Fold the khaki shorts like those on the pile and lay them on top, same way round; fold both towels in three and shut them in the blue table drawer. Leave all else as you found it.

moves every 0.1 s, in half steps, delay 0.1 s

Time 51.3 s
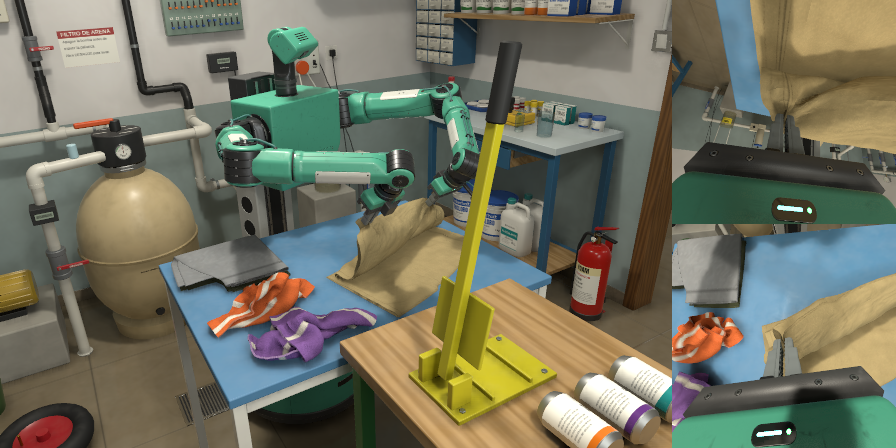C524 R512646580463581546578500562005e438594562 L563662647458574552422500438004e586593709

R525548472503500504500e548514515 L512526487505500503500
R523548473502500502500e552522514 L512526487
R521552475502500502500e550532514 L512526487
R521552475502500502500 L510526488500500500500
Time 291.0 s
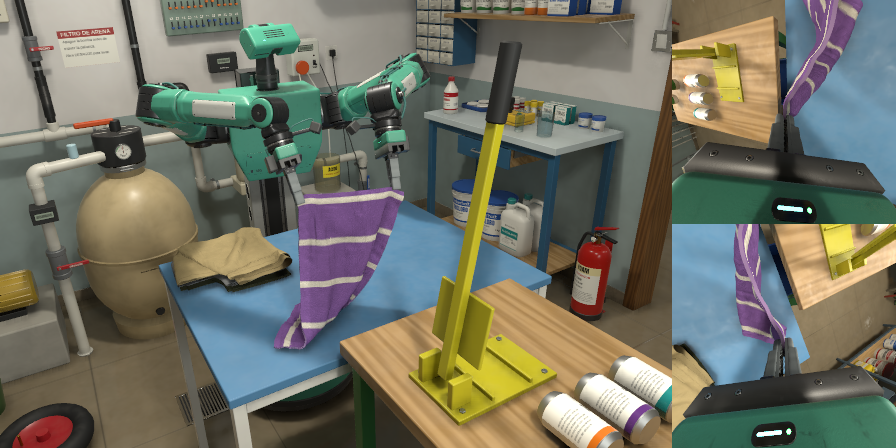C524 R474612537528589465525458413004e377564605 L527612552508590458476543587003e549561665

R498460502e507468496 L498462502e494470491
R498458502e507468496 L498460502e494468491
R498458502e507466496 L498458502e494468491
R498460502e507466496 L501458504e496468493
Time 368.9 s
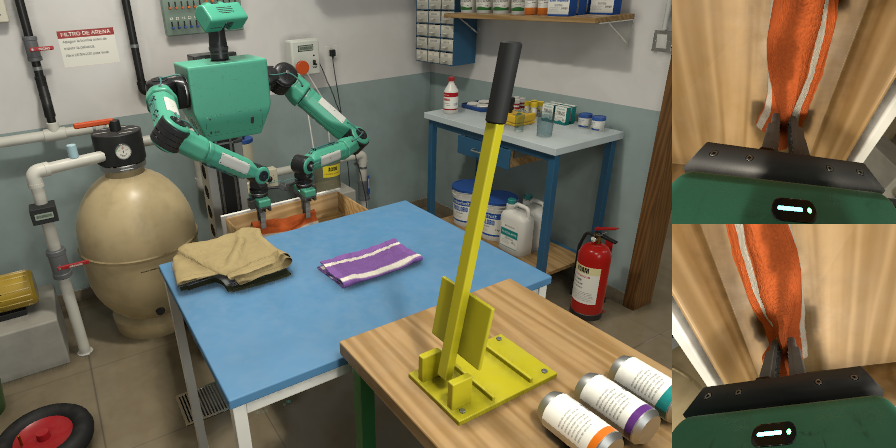C524 R419709722499600501548501412012e362601671 L458709744500600500452500588012e511653822

R527504505491500494500 L530504506491500496500
R527504511 L527504513495500497500
R526506515 L526506515
R524506518 L524506516
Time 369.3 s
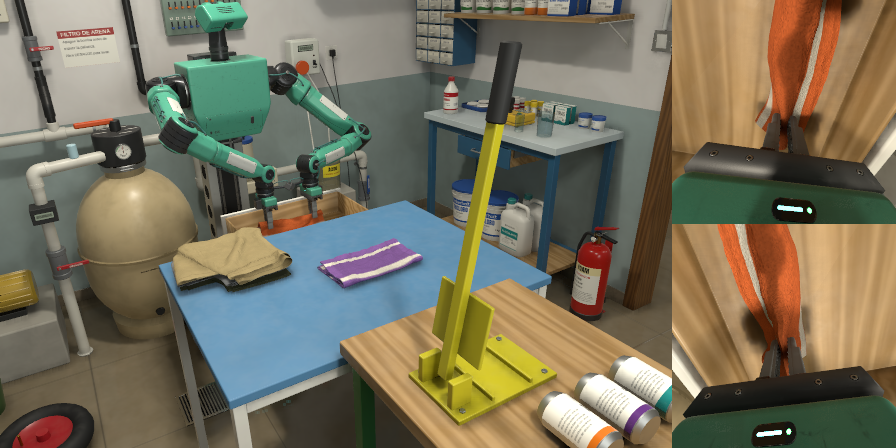C524 R425711724502600496548495412011e368604674 L465710745503600495452505588011e513650827

R519504514 L517504515
R512502510e518500509 L513502512
hold
hold
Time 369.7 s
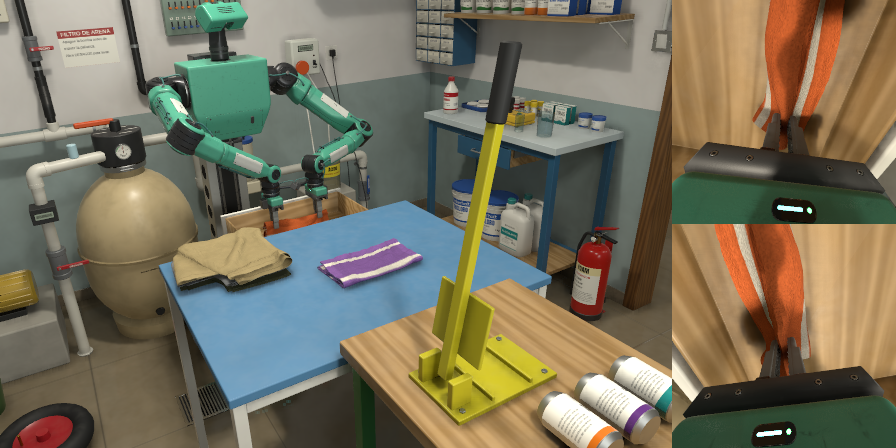C524 R429712726502600496548495412011e371605676 L468712748503600495452505588011e515648830

hold
hold
R489500496 L489498494
R480500490500500500500 L479500488
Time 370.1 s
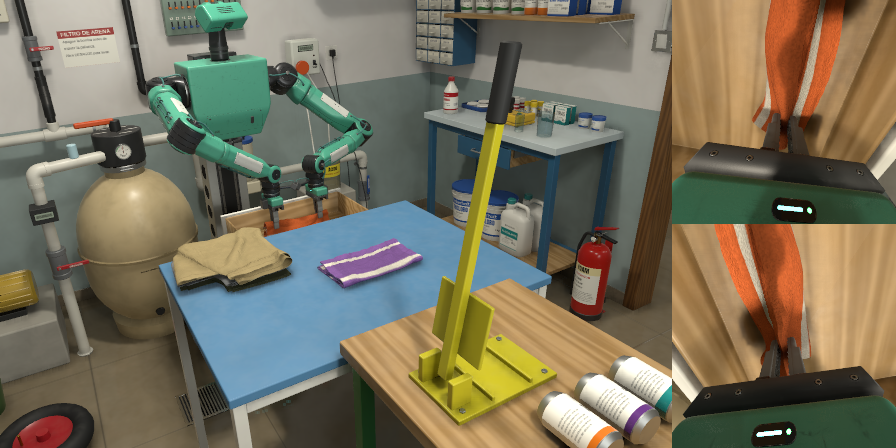C524 R429712726503600496548495412011e370604676 L468712748503600495452505588011e514649830

R474500485 L474500485502500500500
R474500483 L476500484
R476502484500500502500 L474500485
R479502486 L477500486500500502500
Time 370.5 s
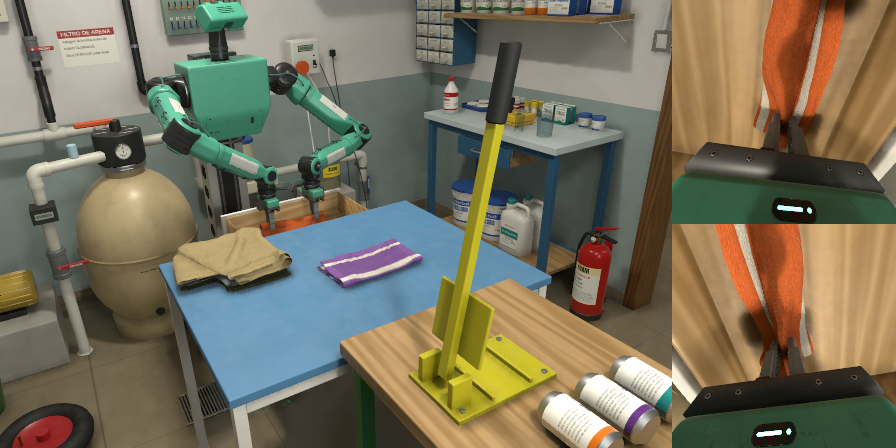C524 R424712724502600496548496412011e367604674 L464712745503600497452504588011e512651826

R486500493500500500500 L486500493
R493498497
hold
R498498500 L498498500
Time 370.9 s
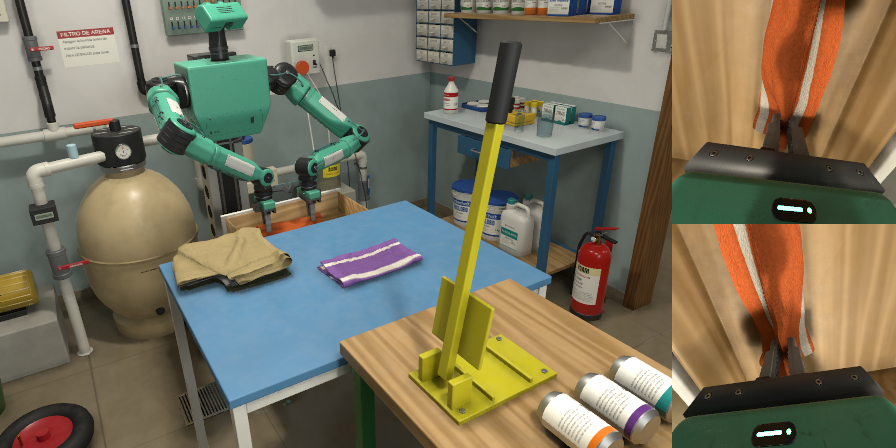C524 R422712722502600497548496412011e364603673 L461712743502600497452504588011e511653823

hold
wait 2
R498500498
hold
hold
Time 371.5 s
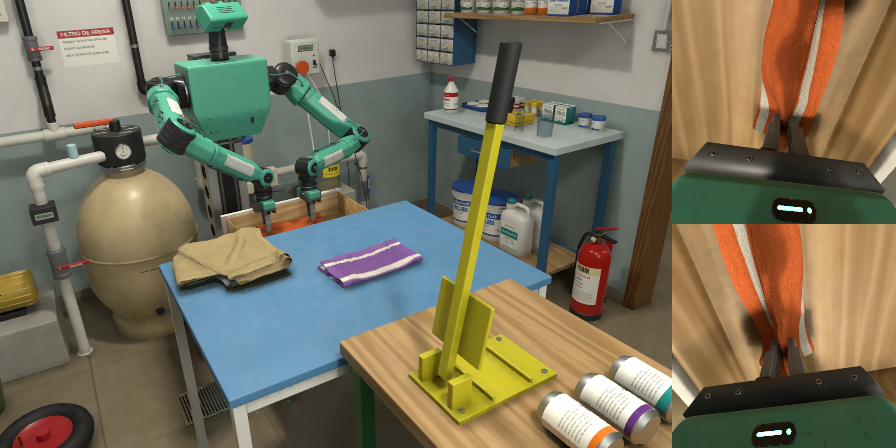C524 R422713721502600497548496412011e364603672 L461712743502600497452504588011e511653823

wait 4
R501504504500500500500 L500504502502500500500
R504510507502500500500 L503512505
R507514513502500502500 L506514511502500502500
R508516519502500502500 L508514519502500502500
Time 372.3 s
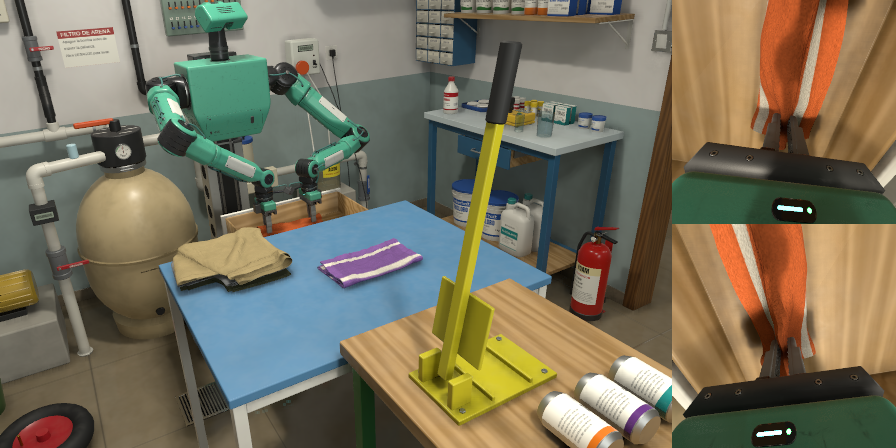C524 R423715723501600498548498412011e365605673 L462715744501600498452502588011e511653824

R507514525502500502500 L507512525502500502500
R503510526502500502500 L504510528
R502506518 L502508520502500500500
R500506508502500500500 L500508510
